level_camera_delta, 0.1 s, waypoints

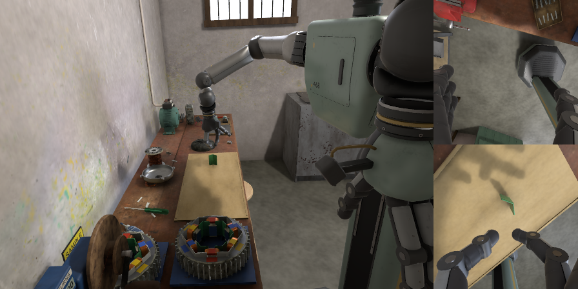R -39 517 1264, 8 99 9, 62 -11 78, 16, tips 0 -18 145, 23 102 129, 0 16 146, -23 103 129. L 187 249 268, 0 100 0, -16 0 99, 126, tips 0 76 145, 23 -74 147, 0 -74 147, -23 -74 147. Base. Camera 649, -2 38 93, 100 4 0

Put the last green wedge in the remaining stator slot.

R500529529502493499501t500500500i500500500m500500500r500501500 L500500500 B500500500
